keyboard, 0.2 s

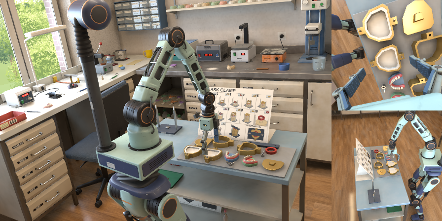R 130 830 1541, 0 100 0, 51 0 86, 138. Base. Camera 893, -5 36 93, 99 13 0

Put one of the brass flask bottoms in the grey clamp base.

> a2 f19 w3
